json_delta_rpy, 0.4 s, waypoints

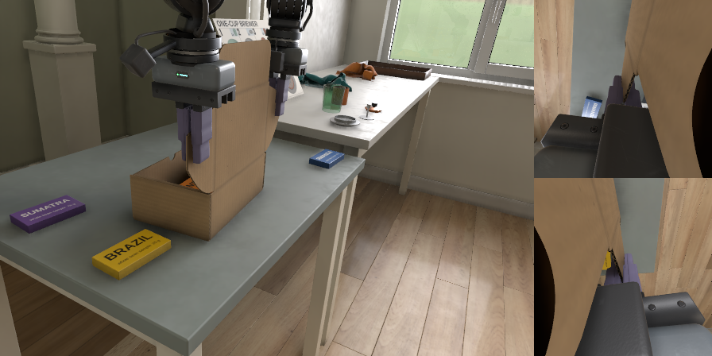R 125 -138 169, -1 5 -100, 99 14 0, 7. L 82 172 168, 0 -5 -100, -99 -13 0, 7. Base. Camera 453 -542 357, -43 81 -39, 87 50 8

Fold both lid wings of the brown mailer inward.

{"right": {"position": {"x": -7.2, "y": 0.5, "z": 0.0}, "rotation": {"roll": 0.0, "pitch": 0.0, "yaw": -9.5}, "grip": 0.00}, "left": {"position": {"x": -7.9, "y": -2.2, "z": 0.0}, "rotation": {"roll": 0.0, "pitch": 0.0, "yaw": 9.5}, "grip": 0.01}, "base": {"forward": 0.1, "left": -0.1, "turn_left": 0.0}}
